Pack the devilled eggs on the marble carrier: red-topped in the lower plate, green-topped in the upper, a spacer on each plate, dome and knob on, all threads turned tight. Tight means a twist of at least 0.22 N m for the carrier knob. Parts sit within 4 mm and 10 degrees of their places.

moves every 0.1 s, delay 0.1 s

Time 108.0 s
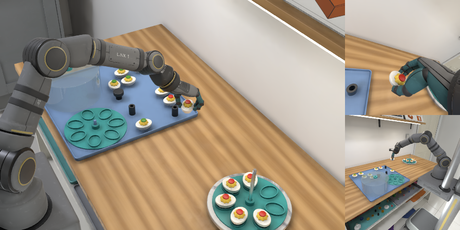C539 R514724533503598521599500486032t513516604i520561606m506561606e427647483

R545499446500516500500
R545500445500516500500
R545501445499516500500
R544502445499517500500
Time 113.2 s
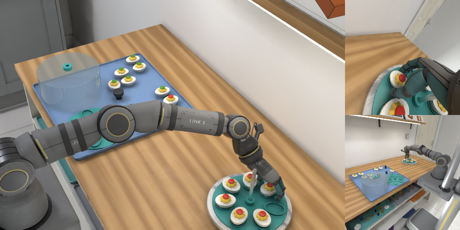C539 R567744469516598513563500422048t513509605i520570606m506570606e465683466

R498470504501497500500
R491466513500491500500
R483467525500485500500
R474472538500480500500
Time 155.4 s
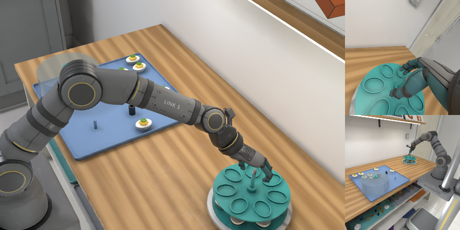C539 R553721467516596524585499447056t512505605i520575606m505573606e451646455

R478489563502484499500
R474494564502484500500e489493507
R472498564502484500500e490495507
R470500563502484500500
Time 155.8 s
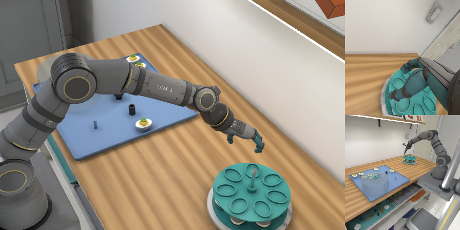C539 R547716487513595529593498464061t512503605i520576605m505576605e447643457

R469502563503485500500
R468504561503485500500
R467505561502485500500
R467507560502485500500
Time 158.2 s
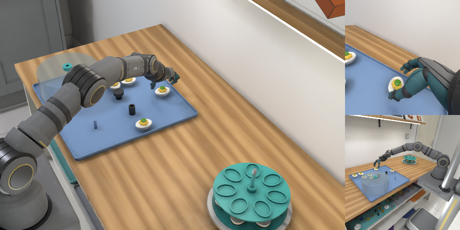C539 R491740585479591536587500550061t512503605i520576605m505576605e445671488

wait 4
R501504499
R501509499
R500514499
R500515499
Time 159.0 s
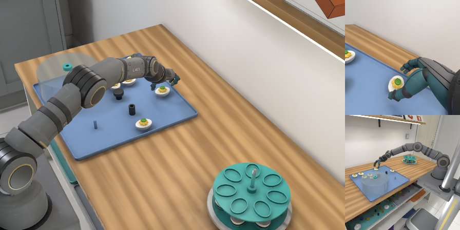C539 R491742585479591536587501550061t512503605i520576605m505576605e446671488

R500515499
R501513499
R501508499
hold
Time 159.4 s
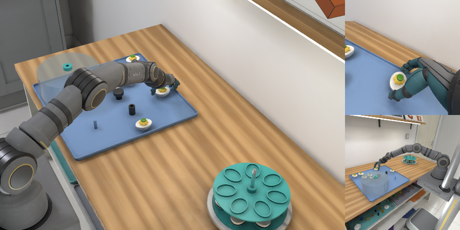C539 R491747585479591536587501550061t512503605i520576605m505576605e446674489

R500501499
hold
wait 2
Rt500504500i500494500m500495500
hold
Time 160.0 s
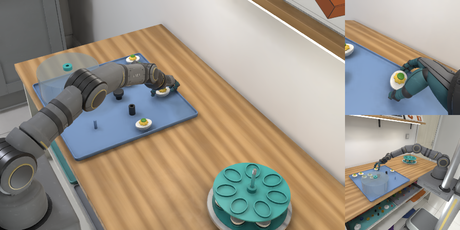C539 R491747585479591536587501550061t512503605i520576605m505576605e446675489

Rt500504500i500495500m500495500
Rt500504500i500496500m500495500
Rt500504500
Rt500504500
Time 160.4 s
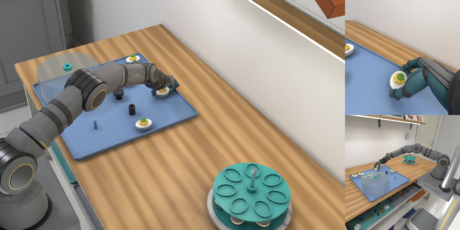C539 R491747585479591536587500550050t512507605i520570605m505570606e446675489

Rt500502500
Ri500498500m500498499
R500496499t500502500
R500490499
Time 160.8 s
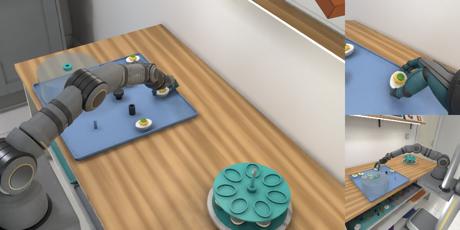C539 R491747585479591536587501550046t512509605i520568605m505568605e446675489

R502481497501501500500i500498500
R505472494500502500500m500499500e501482491
R512466484500505500500e502473486
R521464471500508500500
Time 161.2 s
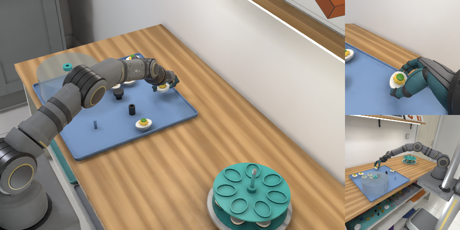C539 R491741584479591537588500548046t512509605i520567605m505567605e446671488

R529467458500510500500
R535471450500512501500
R538476447499512501500
R539480445499511501500
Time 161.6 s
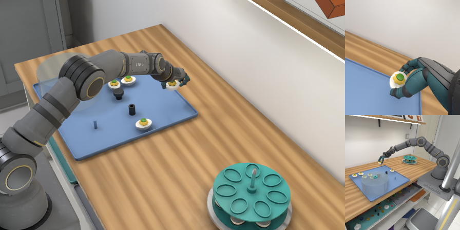C539 R501730571484590540593500537045t512509605i520567605m505567605e446660480

R539484444499511501500
R539486443500511501500
R539487443500511500500
R539488443500511500500
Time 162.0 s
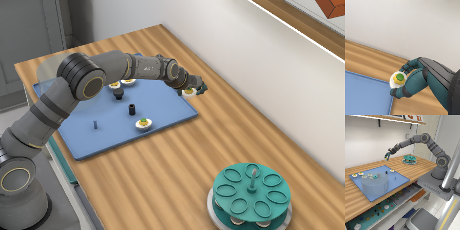C539 R515725552488590541597501525045t512509605i520567605m505567605e448652471

R539489443499510500500
R539491443499510501500
R539492442500510501500
R539494442500511501500
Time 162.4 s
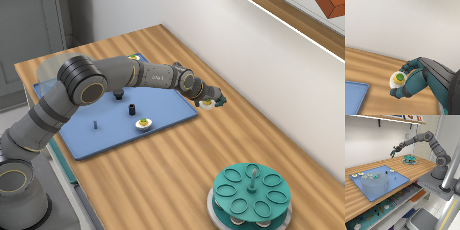C539 R528721533493591542599502513045t512509605i520567605m505567605e451648462

R538494442500511501500
R538495441500511500500e510503474
R537496441499510500500
R537496441500511500500
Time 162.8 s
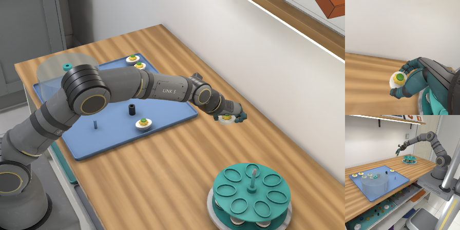C539 R541720513498591542600502500045t512509605i520567605m505567605e454648453

R536497441500511501500
R536498440500511501500
R535500439500511501500
R534501439500511500500
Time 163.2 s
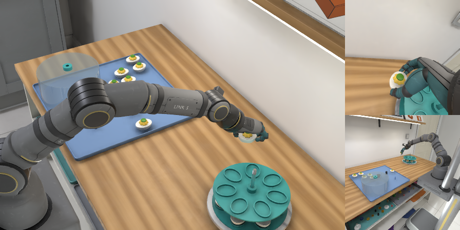C539 R554719493502591542599504488045t512509605i520567605m505567605e458651445

R532503439500511500500
R530505438500512500500
R526508439500512500500
R521511441500512500500
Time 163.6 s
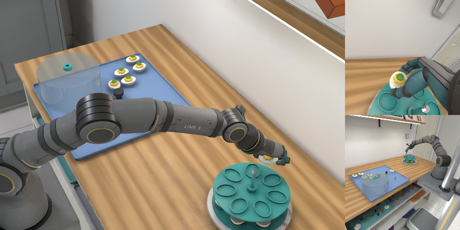C539 R565720472507590542597504474045t512509605i520567605m505567605e462656439

R512514448500511500500
R502516459500509500500
R496513474
R496508487
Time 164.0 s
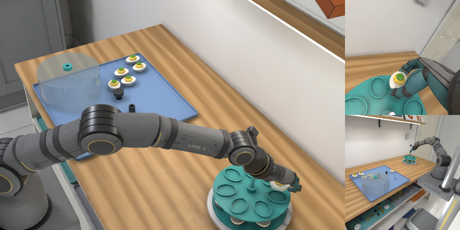C539 R569725456512590541593504463045t512509605i520567605m505567605e464660434

hold
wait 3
R500499500
hold
hold
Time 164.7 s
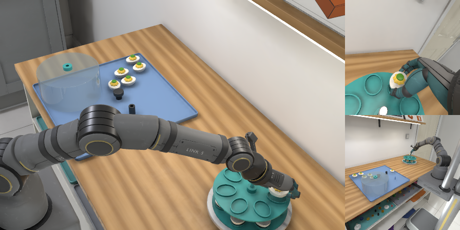C539 R568726454512591541592504462045t512509605i520567605m505567605e463659433

hold
R501504500502498500500
R502507500503497500500
R502510499503497500500
R501509500
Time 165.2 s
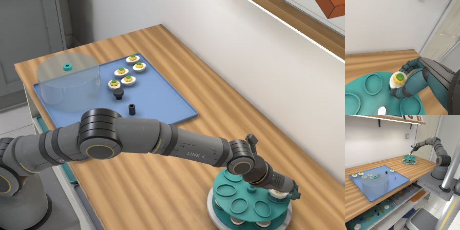C539 R569728454512590543593505464045t512509605i520567605m505567605e464660432

R500509500502499500500
R500507500
R500505500
hold
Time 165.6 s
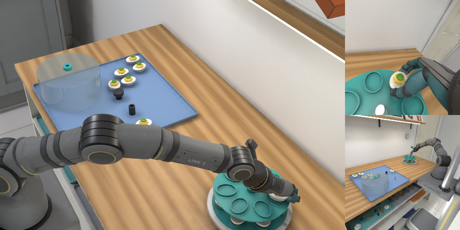C539 R569731454511589545594506466045t512509605i520567605m505567605e465662430

R500501500
hold
hold
hold
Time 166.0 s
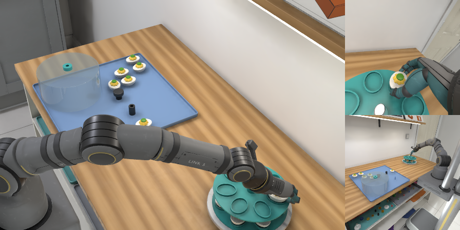C539 R569731454511589545594506466045t512509605i520567605m505567605e465663430

hold
Rt501500500i500501500m500501500
Rt500496500i500506500m500506500
Rt500494500i500508500m500509500
Rt500494500i500507500
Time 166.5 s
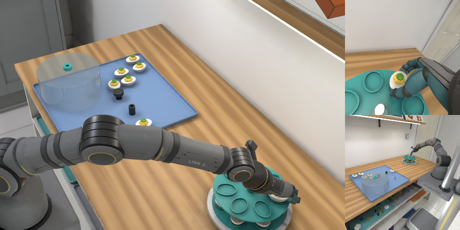C539 R569731454511589545594506466051t513507605i520571605m505571605e465663430

R500499500
R500494500
R500487500
R502479502
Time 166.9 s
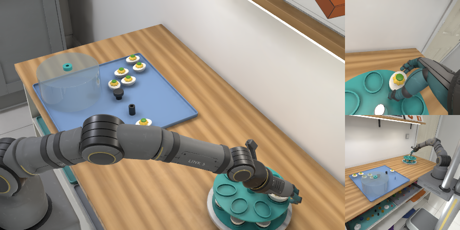C539 R569730454511589545594506466061t513502605i520576605m505576605e465662430

R504473507500499500500
R503470521499496500500
R499471535499493500500
R491476549499490499500e496490512
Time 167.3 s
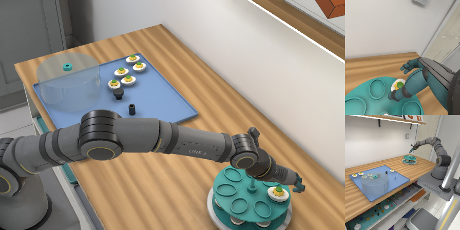C539 R569722458510589545595506468062t513502605i520576605m505576605e464661431

R483482557499489499500
R476488560500489499500
R471493561500489500500
R468496560500489500500
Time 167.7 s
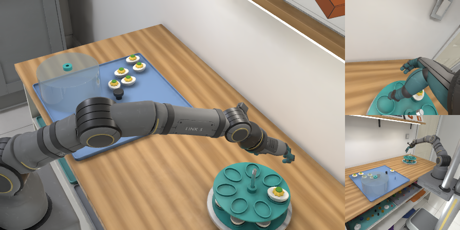C539 R564716476505589545598504480062t513502605i520576605m505576605e462656436

R467498560499489500500
R465500559499489499500
R465502559500490499500
R464504558500490500500
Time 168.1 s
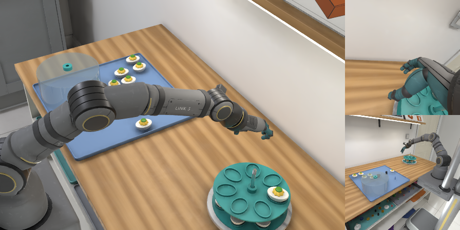C539 R552715497500590544600503492062t513502605i520576605m505576605e458651443

R464504558500490500500
R464505557500490500500
R463506557500490499500
R463507557500490499500
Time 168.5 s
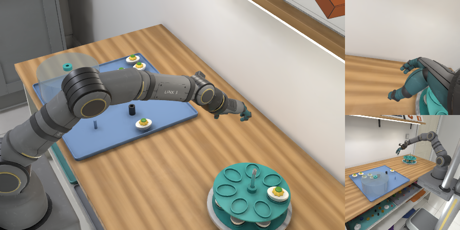C539 R540717516496590544600503504062t513502605i520576605m505576605e455648451

R462507557500490499500
R462508556499490500500e493504524
R462509555499490500500
R462510555500490500500
